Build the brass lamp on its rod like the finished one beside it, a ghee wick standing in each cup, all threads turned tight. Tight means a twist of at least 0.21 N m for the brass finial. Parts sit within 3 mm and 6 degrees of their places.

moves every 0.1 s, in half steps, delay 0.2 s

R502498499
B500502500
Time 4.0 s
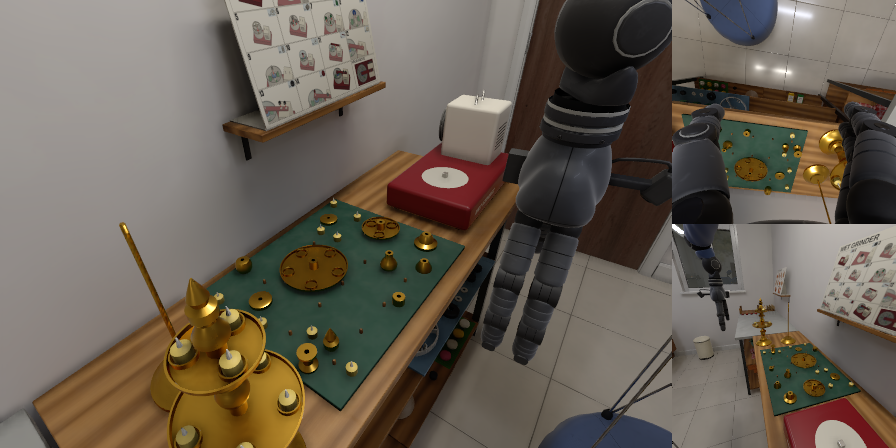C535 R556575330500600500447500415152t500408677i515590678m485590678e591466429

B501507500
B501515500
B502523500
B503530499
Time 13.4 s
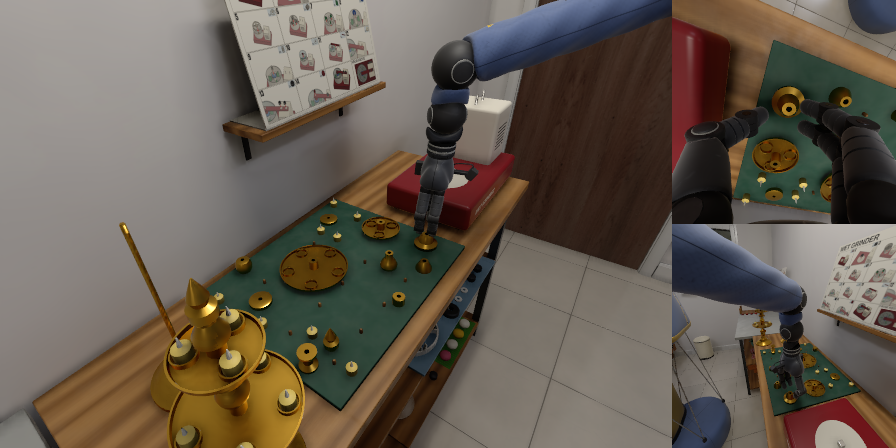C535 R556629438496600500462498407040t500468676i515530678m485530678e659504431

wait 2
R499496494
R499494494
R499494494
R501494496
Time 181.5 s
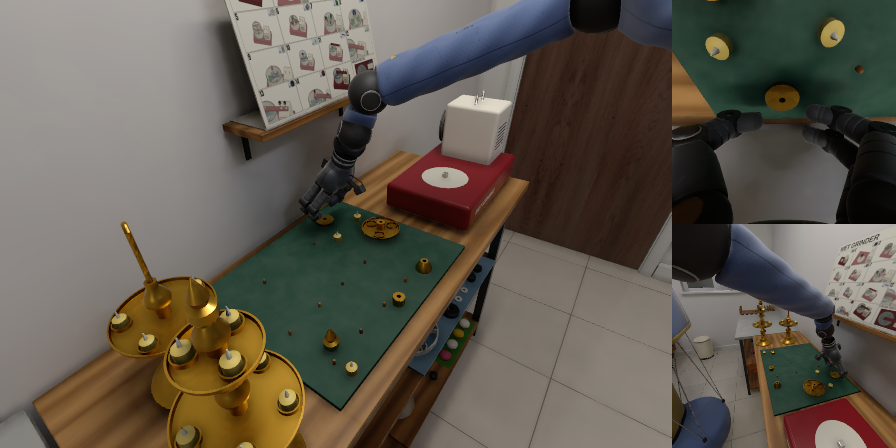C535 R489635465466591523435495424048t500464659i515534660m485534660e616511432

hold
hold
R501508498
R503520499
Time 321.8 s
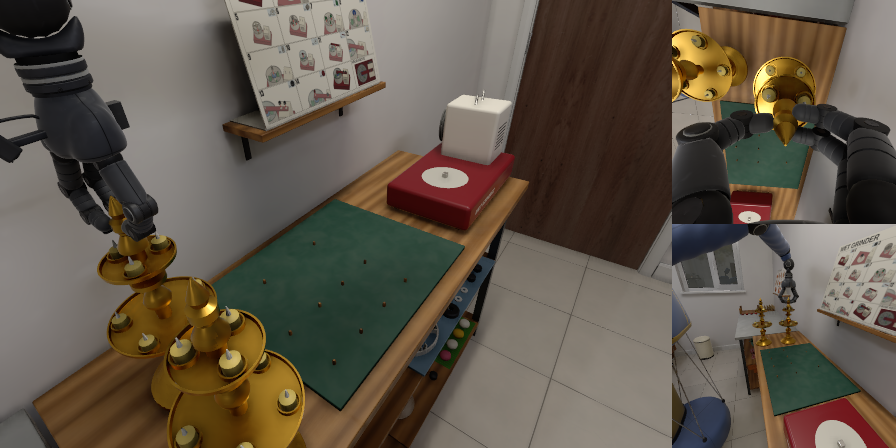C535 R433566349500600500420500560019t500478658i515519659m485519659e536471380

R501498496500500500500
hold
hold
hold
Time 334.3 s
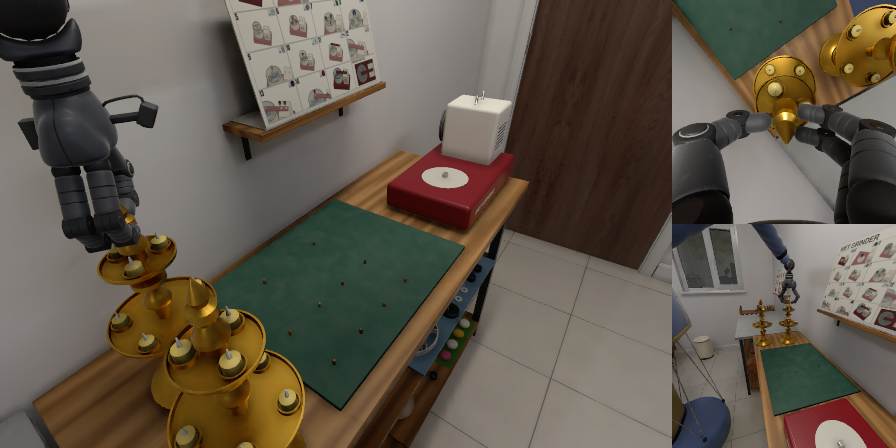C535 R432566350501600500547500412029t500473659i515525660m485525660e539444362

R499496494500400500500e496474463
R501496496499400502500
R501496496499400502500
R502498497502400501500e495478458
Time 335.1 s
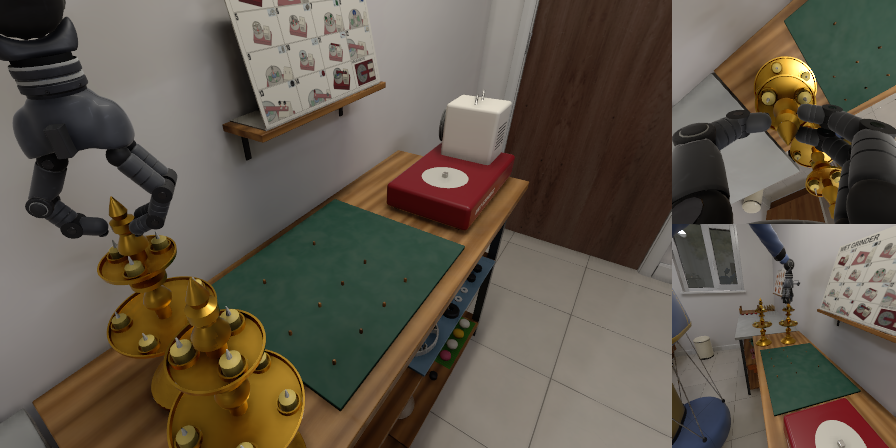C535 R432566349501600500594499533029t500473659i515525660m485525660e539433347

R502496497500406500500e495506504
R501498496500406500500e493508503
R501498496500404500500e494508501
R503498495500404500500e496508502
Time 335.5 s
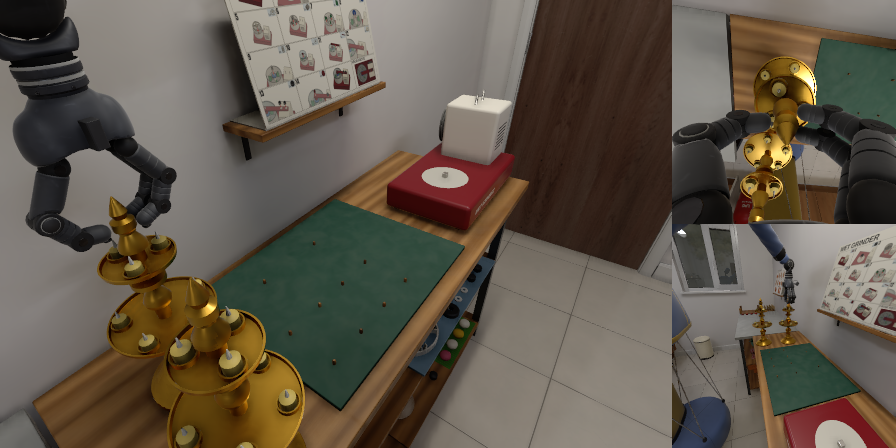C535 R432566349500600500548500588029t500473659i515525660m485525660e539432346

R502496497500406500500e496508502
R501496498500412500500e493508503
R501496498500444500500
R502498497
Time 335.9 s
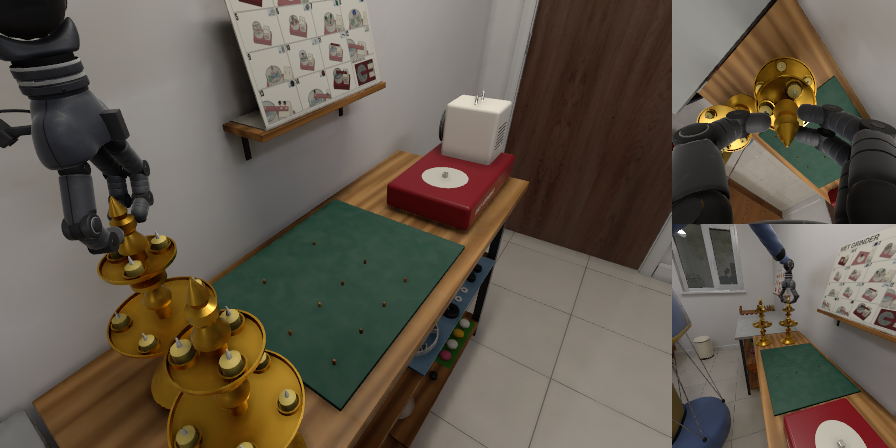C535 R432566349500600500470500595029t500473659i515525660m485525660e540432346

hold
hold
Rt500505500i500496500m500496500
Rt500506500i500495500m500495500
hold
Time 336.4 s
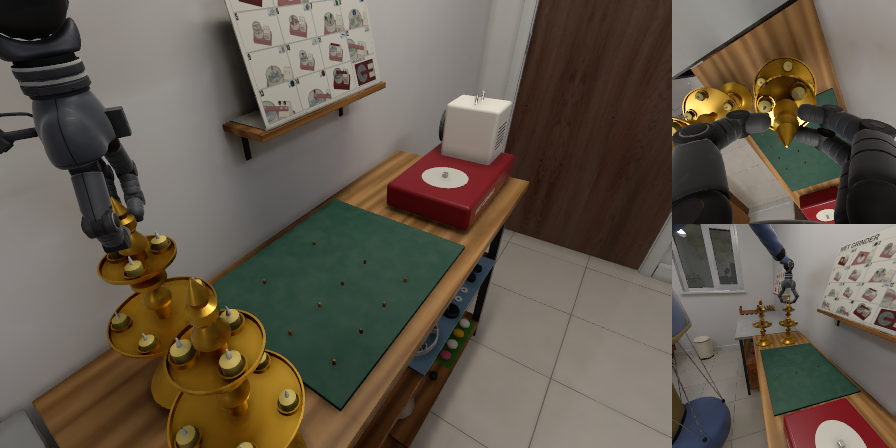C535 R432566349500600500463500593029t500473659i515525660m485525660e540431346

Rt500499500i500496500m500501500
Rt500500499i500500499m500499499
Rt500503497i500498498m500497498
R499496497500506500500t500503498i500499499
R499496497500540500500t500504499i500497500m500496499e493524524
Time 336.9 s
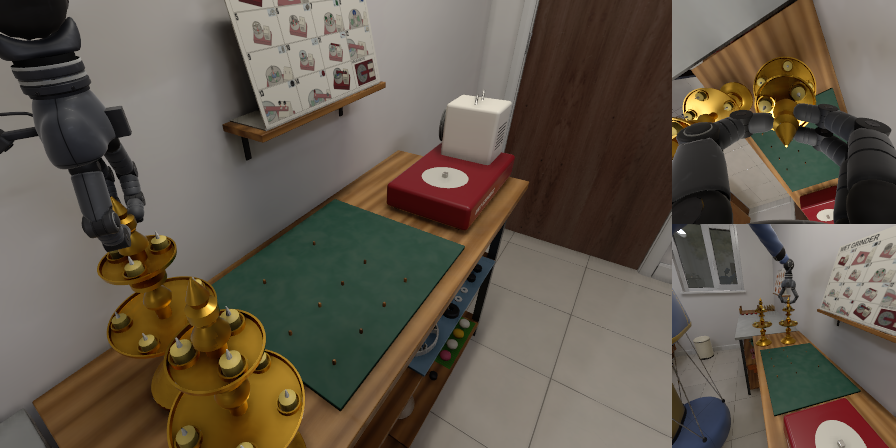C535 R432566349500600500463500593022t500476659i515520660m485522660e540431346

R499496497500576500500t500503499i500498500e493538546
R499498497500594500500t500504499i500498499m500496499
R499498497500600500500t500504498i500498499m500495498
R501498496500600500500t500505498i500497499
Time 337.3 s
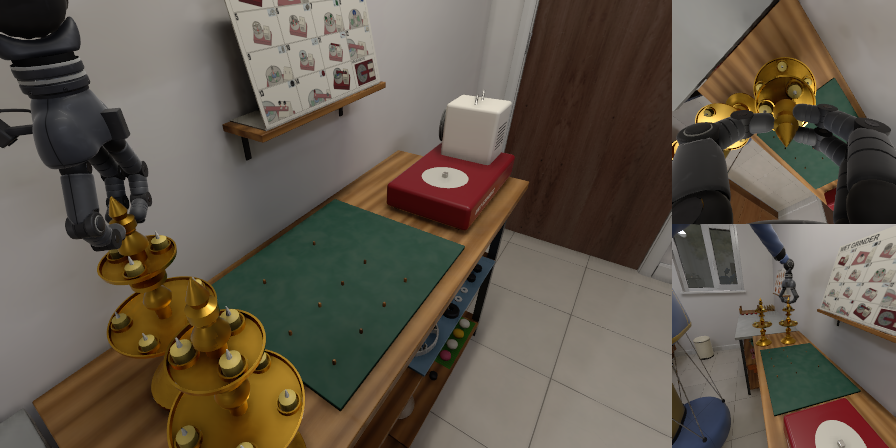C535 R432566349500600500492500600020t500478658i515519660m485521660e540435351

R498498496501600498500
R499498497501600498500t500505498i500496499m500494498
R501498496500600500500
R499498497500600500500
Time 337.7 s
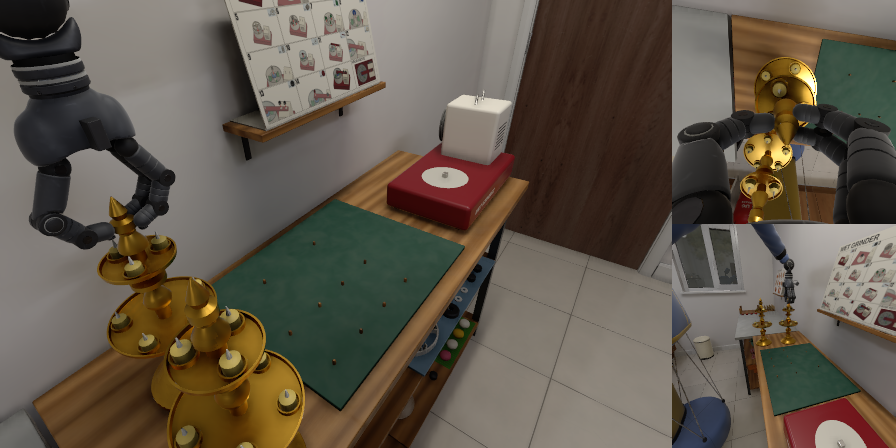C535 R432566349500600500563500578019t500479658i515519659m485521660e539442360

R499500497500600500500
R501500496500600500500e488538521
R501500496500600500500
R501498496500600500500
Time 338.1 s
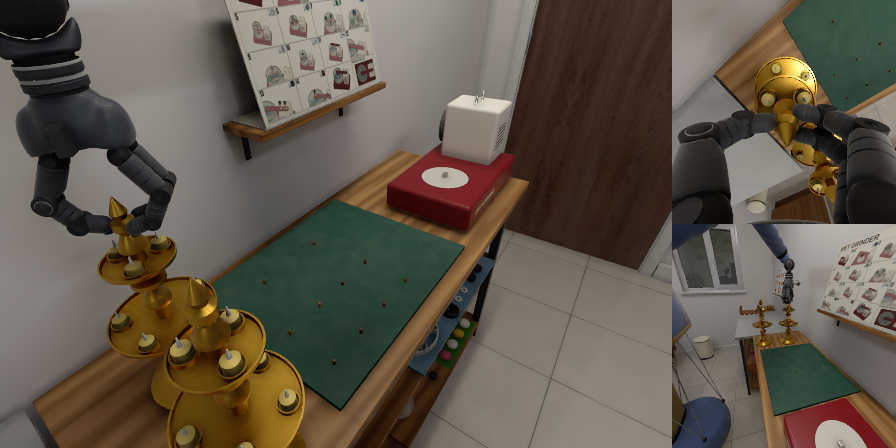C535 R432566350500600500599500512018t500479658i515519660m485520660e538451368

R501500496500600500500
R501500496500600500500e487536513
R499498494498600499500
R499500494498600499500
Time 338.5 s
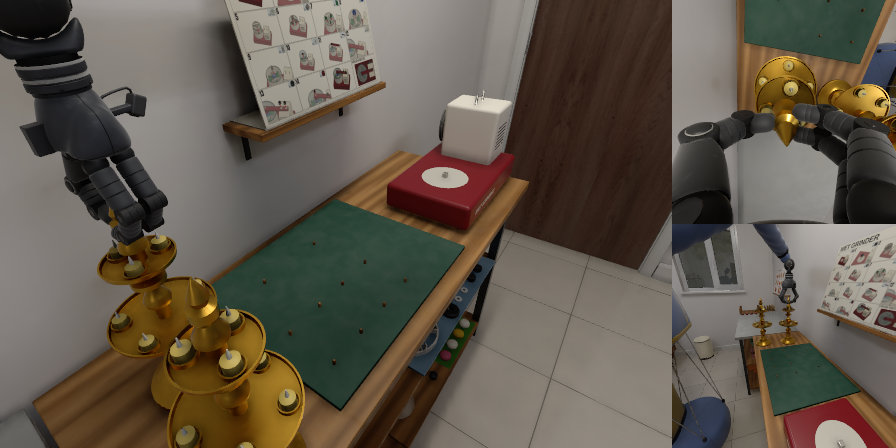C535 R432566350500600500580500439018t500479658i515519659m485520660e538458373

R499500494501600498500e489534509
R499500494501598498500
R500500493501596498500
R499500494500596500500e491526506
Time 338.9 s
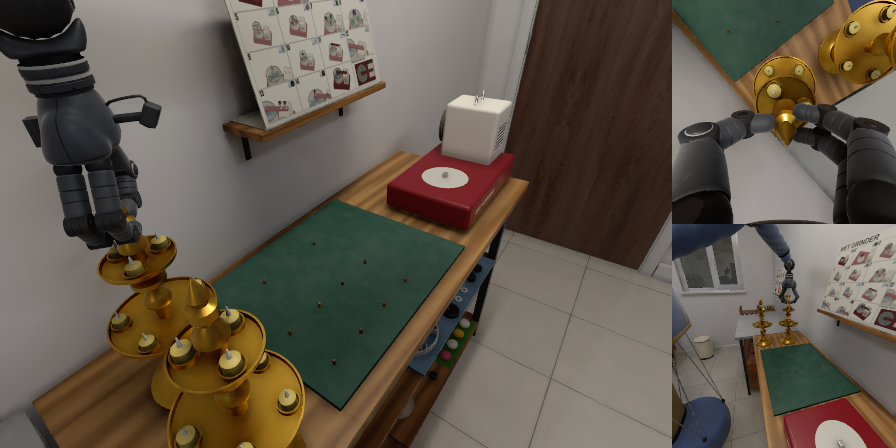C535 R433566350500600500506500400018t500478658i515519659m485520660e537466378

R499500494500596500500
R500498493500594500500e492520502
R499500494500592500500e492510497
R499500494500590500500e493504496
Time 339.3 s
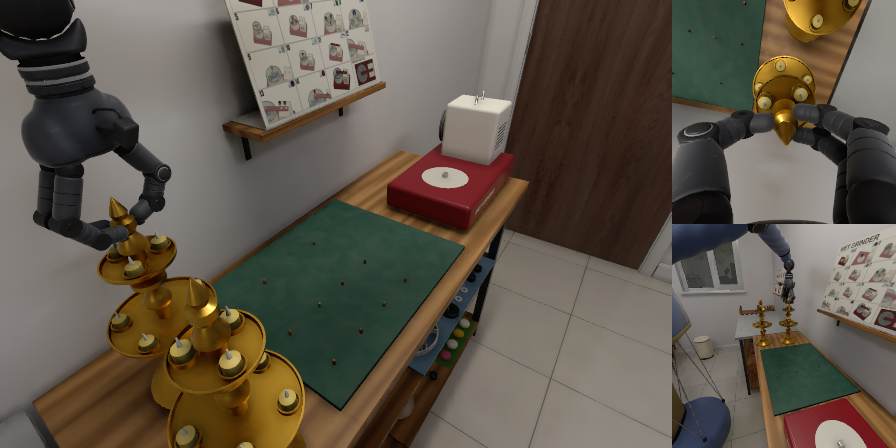C535 R433566350500600500437500422018t500478658i515519659m485519659e536470380

R499498494500590500500e492504494
R499500494500592500500e492506494
R499500494498594499500e492506494
R499498494498594499500e492506494
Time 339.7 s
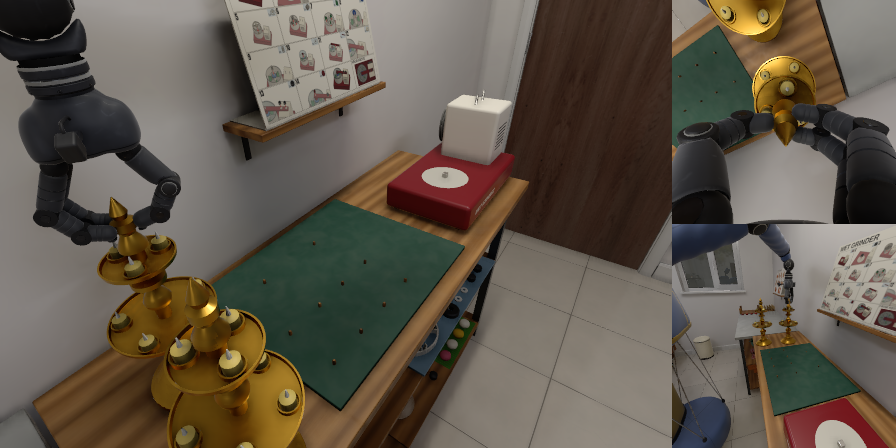C535 R433566350500600500404500472018t500478658i515518659m485519659e536470380

R499500494500594500500e492508497
R499500494500586500500e493504496
R499498494500550500500
R499498494501516498500
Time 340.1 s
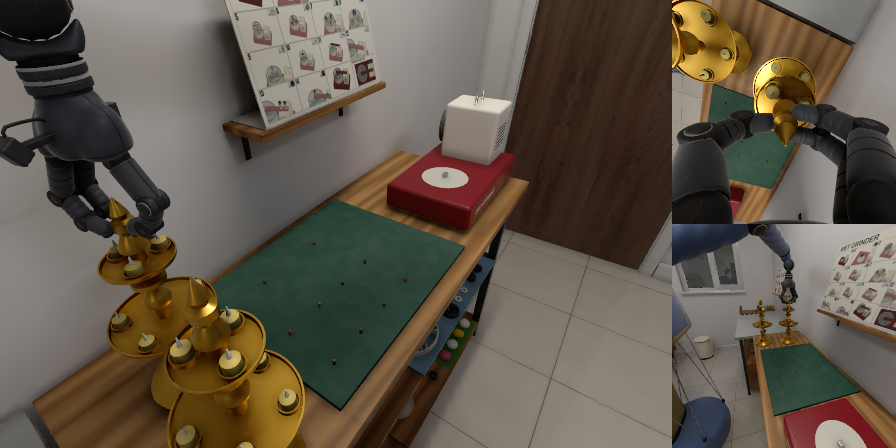C535 R433566349500600500410500543018t500478658i515518659m485519659e536471380

hold
hold
R502498497500500500500
hold
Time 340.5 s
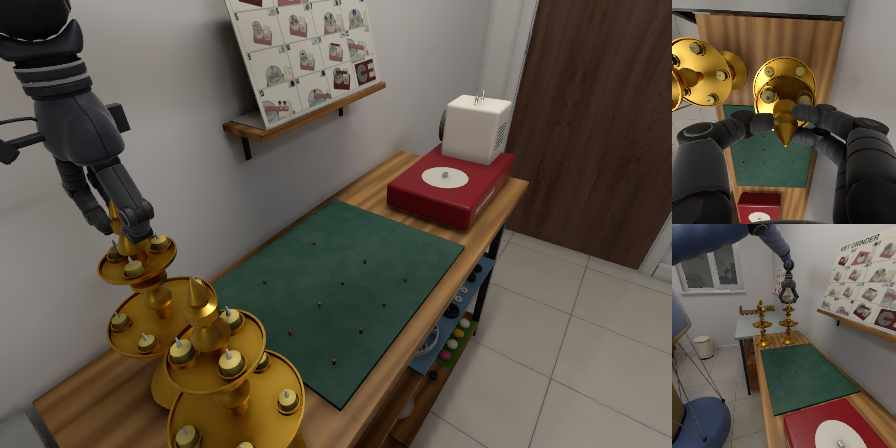C535 R433566349501600500422500562018t500478658i515518659m485519659e536470379

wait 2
R501498496t500505498i500498499m500497499
Rt500502500i500499500m500499500
Rt500499500i500501500m500501500
Rt500498500i500502500m500502500
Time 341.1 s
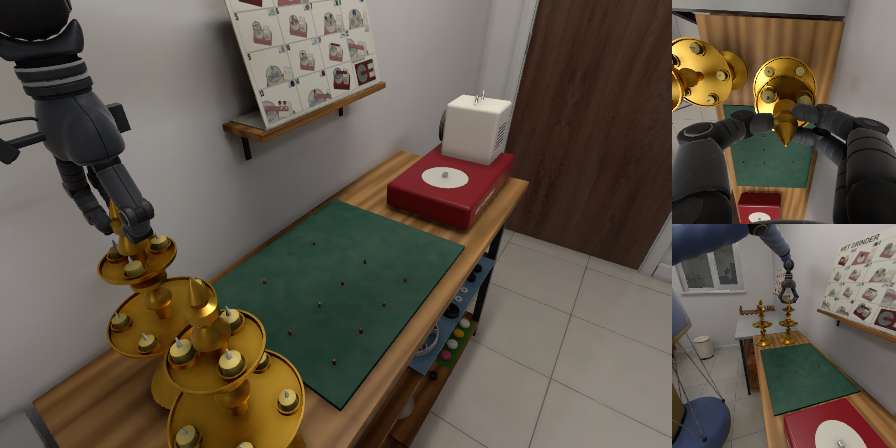C535 R433566349501600500422501562019t500478659i515519660m485520660e536470379

Rt500496500i500503500m500503500
Rt500496500i500503500m500503500
Rt500498500
Ri500503500m500502500
hold
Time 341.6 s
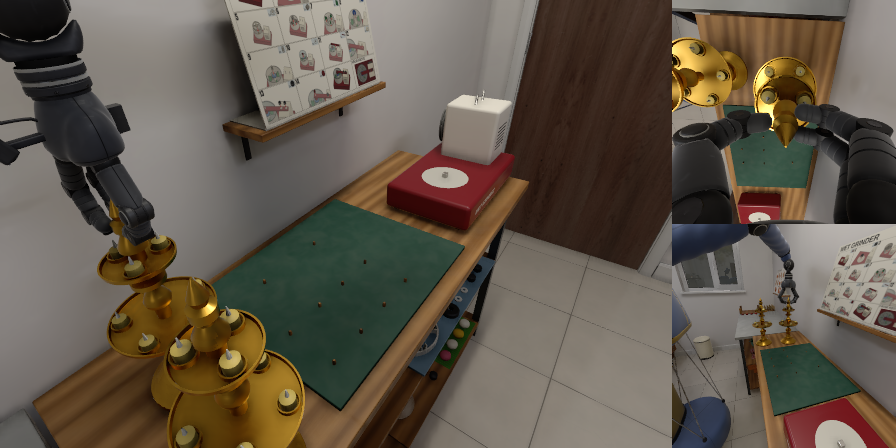C535 R433566349501600500422501562026t500474659i515522660m485523660e536470379

hold
R499496497500496500500i500501500m500501500
R499498497502462501500e501480488
R501498498502424501500
R502496497500406500500
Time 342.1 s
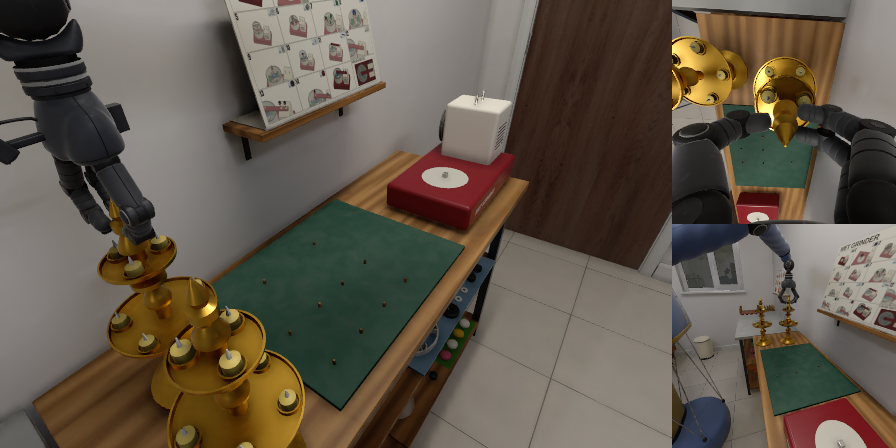C535 R433566349501600500419501558028t500474658i515525660m485525660e536470379

R501498498500402500500e500480486
R499496497500402500500
R499496497500400500500e500478483
R501498498500400500500
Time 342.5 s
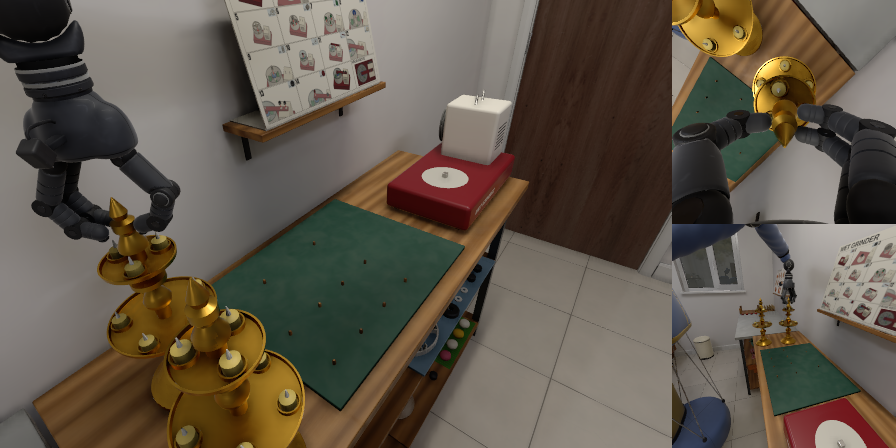C535 R433567349500600500400501491029t500474659i515525660m485525660e537464376

R500496500500402500500e502472479
R500496500500400500500
R499496497500400500500
R501498496500400500500e500474476
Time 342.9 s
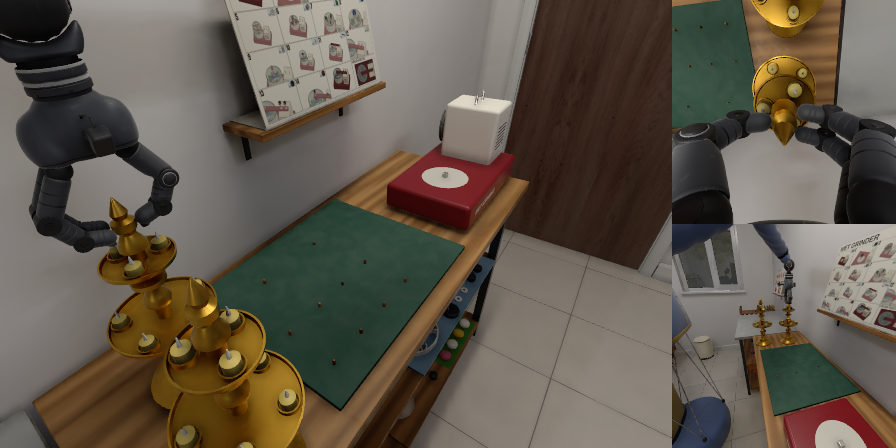C535 R432567350501600500434501425029t500474659i515525660m485525660e538457372

R499496497501398503500
R499496497501396503500
R499496497500396500500e496470463
R499498494500396500500
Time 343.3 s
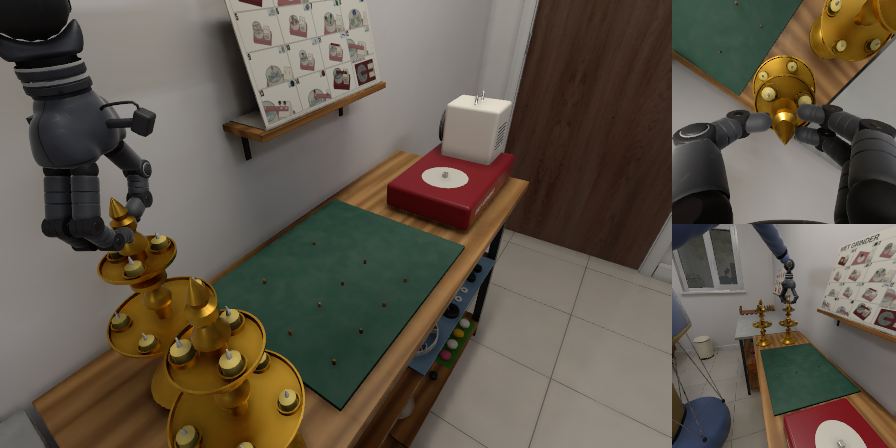C535 R432566350500600500506500400029t500474659i515525660m485525660e539450367

R499496494502394501500
R499496497502396501500
R499496497500396500500e495472458
R501496496500396500500
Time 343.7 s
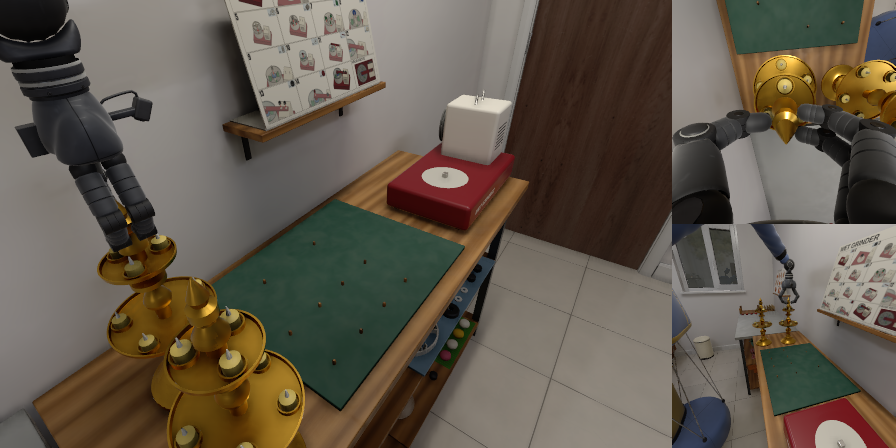C535 R432567349500600500576500435029t500474659i515525660m485525660e539442360

R502496494500396500500
R501496496500396500500
R502498497499400502500
R502498497499404502500e497496486
